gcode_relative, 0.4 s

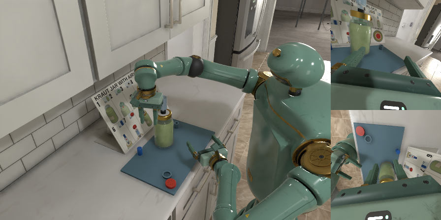R 557 -96 1143, -1 0 -100, 97 -23 -1, 42. L 339 -121 1011, 34 -94 0, -94 -34 0, 110. Base. Camera 492 724 1730, 0 -84 -55, -100 1 -2

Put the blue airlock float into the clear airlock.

T1 G91 G1 X35.6 Y-26.9 Z-85.7 A0.1 B-0.1 C8.1 S42.1
